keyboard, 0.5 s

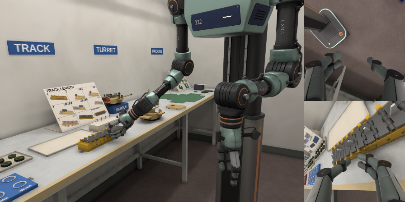R -225 387 1077, -78 63 0, 53 64 56, 14, tips 0 -16 146, 12 16 146, -12 15 146. L 221 339 583, 3 100 2, -6 2 -100, 62, tips 0 40 146, 12 -39 147, -12 -39 147. Base. Camera 441, 0 20 98, 100 3 0

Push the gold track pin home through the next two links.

R> d12 r16 s6 k1 e1 L> a1 x1
